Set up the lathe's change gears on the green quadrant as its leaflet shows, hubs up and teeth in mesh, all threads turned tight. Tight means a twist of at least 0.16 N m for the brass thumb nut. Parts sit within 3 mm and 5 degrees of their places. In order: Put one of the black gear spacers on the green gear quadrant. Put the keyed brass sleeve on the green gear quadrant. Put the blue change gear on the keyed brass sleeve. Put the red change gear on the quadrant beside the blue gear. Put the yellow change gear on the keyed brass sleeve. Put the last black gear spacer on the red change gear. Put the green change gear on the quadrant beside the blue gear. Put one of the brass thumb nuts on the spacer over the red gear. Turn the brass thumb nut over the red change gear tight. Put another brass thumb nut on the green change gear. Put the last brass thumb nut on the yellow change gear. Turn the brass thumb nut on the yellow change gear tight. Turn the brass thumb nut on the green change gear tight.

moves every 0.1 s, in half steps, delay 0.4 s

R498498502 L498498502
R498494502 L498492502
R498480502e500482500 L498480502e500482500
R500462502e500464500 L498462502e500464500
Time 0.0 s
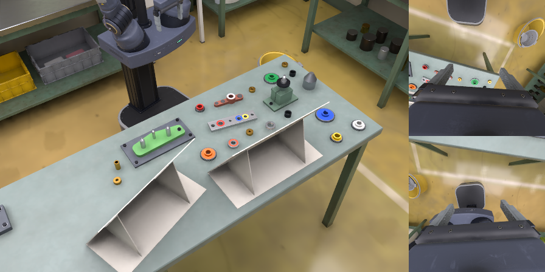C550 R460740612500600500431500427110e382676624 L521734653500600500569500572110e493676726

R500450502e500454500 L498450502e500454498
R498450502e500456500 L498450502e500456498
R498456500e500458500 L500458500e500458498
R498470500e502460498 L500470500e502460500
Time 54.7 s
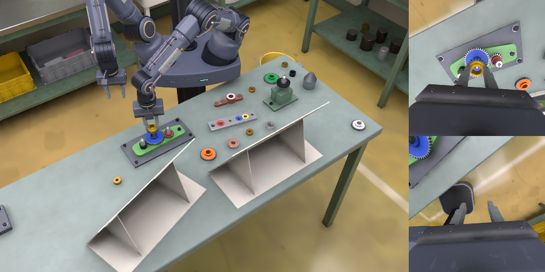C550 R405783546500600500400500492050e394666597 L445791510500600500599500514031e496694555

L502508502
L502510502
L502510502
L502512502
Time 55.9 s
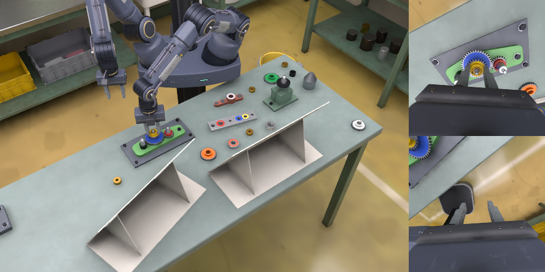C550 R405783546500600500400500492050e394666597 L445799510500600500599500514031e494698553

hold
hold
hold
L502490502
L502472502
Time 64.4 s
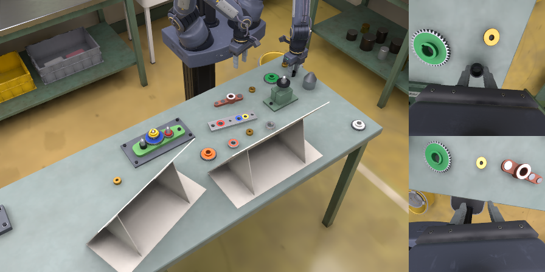C550 R535789605500600500435500424050e484674587 L599812613500600500580500561029e597683648

R516502502500508500500 L511446509
R534506503500516500500 L522436518
R558512504500528500500 L543430533
R578518504500536500500 L556434546
R594524502498544500500 L559446548
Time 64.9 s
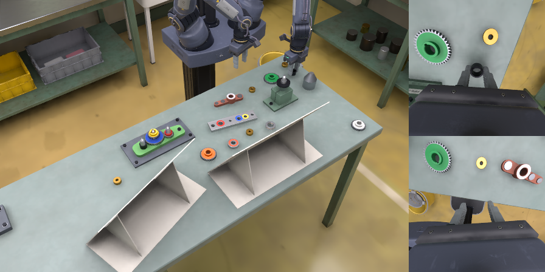C550 R536790605500600500435500424050e486675587 L599807613500600500580500561029e597679653

R604526503498548500500 L556458542
R600528504500548498500 L545470533
R586528503500542498500 L530482523
R560528502498532498500e556534506 L515490514
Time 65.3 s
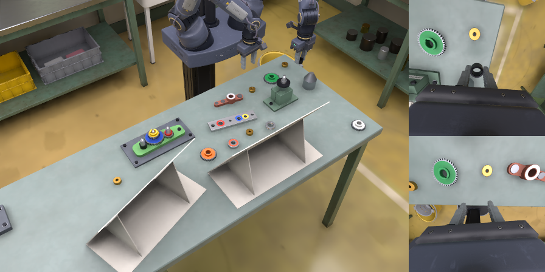C550 R550793605500600501420500440050e500679587 L609793620500600500580500561029e598673670

R536526502498522498500e538528504
R516516500500512498500
hold
hold
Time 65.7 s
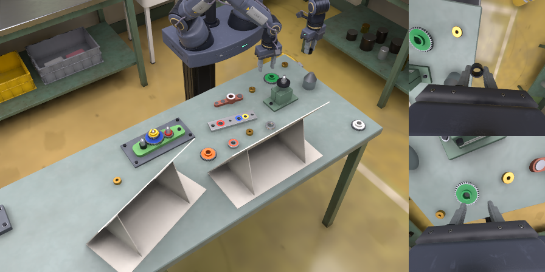C550 R570799605499600500405499470050e516687589 L618788626500600500580500561029e599671676

hold
hold
hold
R500512502
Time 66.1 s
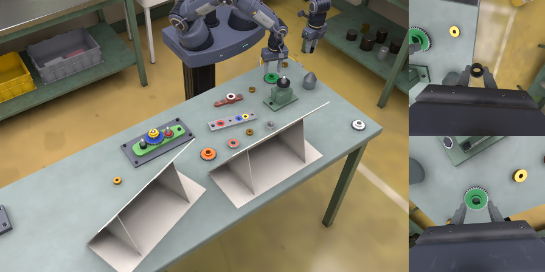C550 R573802605500600500403500477050e519689589 L618788626500600500580500561029e599672676

R502526502
R502534502
R500530502
R496522502
R496514502
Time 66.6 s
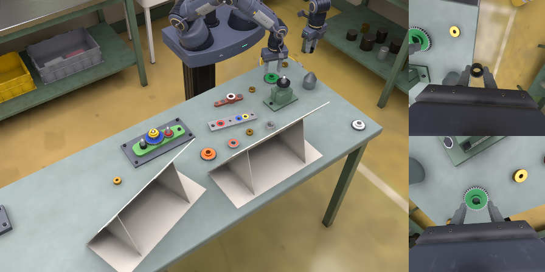C550 R573804605500600500403500477050e520691589 L618788626500600500580500561029e599672676

hold
hold
hold
R498498500500500500460
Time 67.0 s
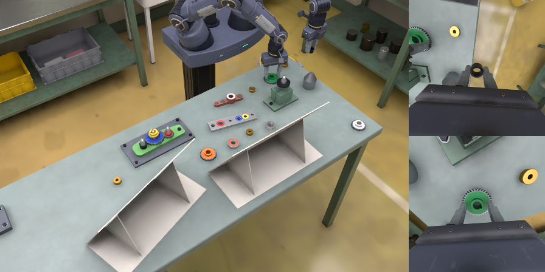C550 R574810606500600500403500477050e523693589 L618788626500600500580500561029e599672676

R498500500500500500460
R498500500500500500460
hold
R498498500500500500465
hold
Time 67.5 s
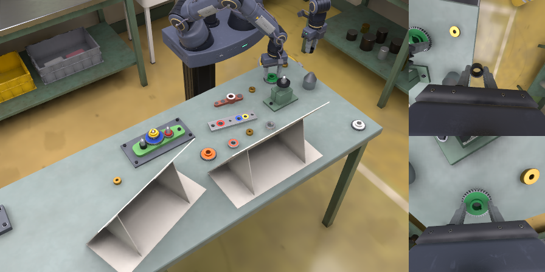C550 R574810606500600500403500477049e523693589 L618788626500600500580500561029e599672676

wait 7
R496498502
hold
hold
hold
R496480500
R494460495500498500500
R484440480500494500500
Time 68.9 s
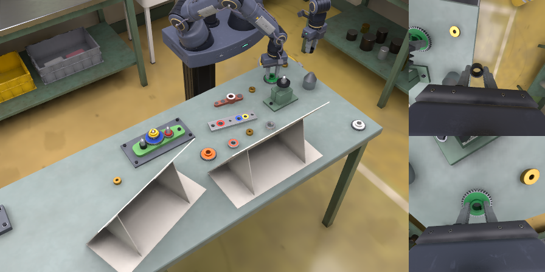C550 R573810606500600500403500477031e523693589 L618788626500600500580500561029e599672676

R470428461500490500500 L494498499
R448432434500488500500 L479498492
R434448417500488500500e408474460 L460498482
R425462404500486500500 L435498467
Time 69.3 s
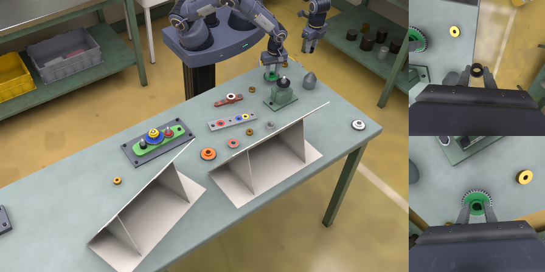C550 R572804604500600500403500475031e519690589 L618788626500600500580500561029e599672676

R426470400500486500500 L414498457
R422472398500486500500 L393498447
R424474402500486500500 L383496442
R424474402498486500500 L376498439
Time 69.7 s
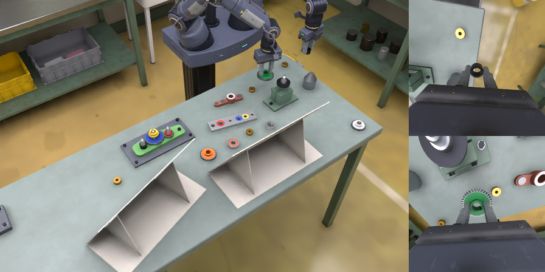C550 R560792588500600500406500466031e500683582 L611788623500600500580500561029e597671673

R424474400498486500500 L374498437
R426474402500486500500e433506487 L376498439
R426472402500486500500 L378498439
R433476413500488500500 L389500444e456516443
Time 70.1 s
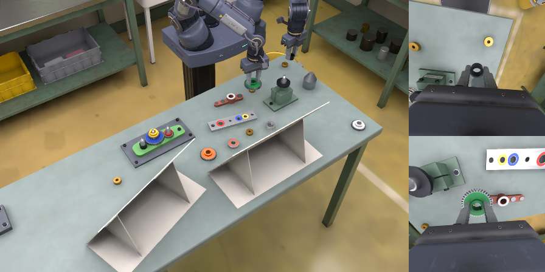C550 R544787566500600500410500456031e482681578 L587788611501600500580499561029e589670663

R443480426498488502500 L406500454
R458484441498490502500 L427498464
R470486461 L450498477
R486490482500498500500 L475498489
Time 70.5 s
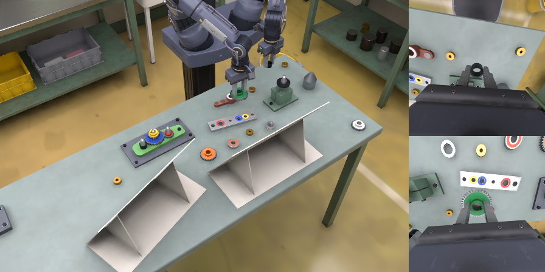C550 R528782546501600501415501448031e469682577 L562788598501600501580499561029e577672650

hold
hold
hold
hold
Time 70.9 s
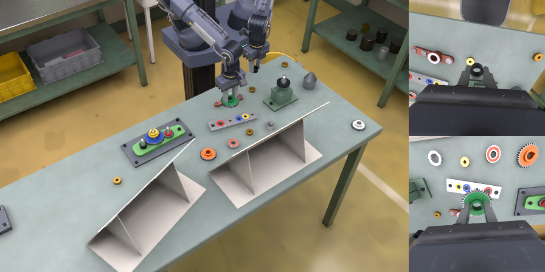C550 R521780536500600500417500444031e465683576 L550788592500600500580499561029e571675644

hold
L502498504
R504496504
hold
L502498502
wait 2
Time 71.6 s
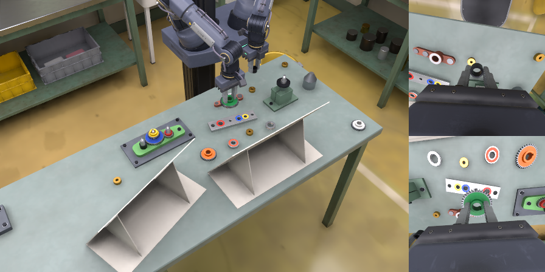C550 R521780537500600500417500444031e465683576 L550788592500600500580500561029e572674644

B500498500
B501491500
B502481500
B503471500
B504461499
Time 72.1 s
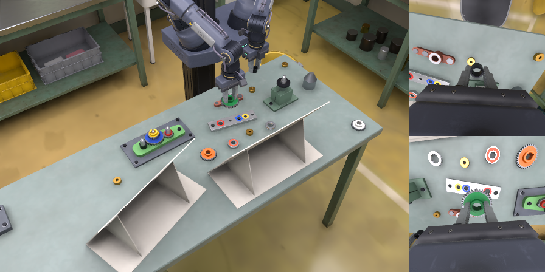C550 R522780537500600500417500444031e465683576 L550788592500600500580500561029e571674644

B506453499
B506446499
B507440500
R500496504 B507433500
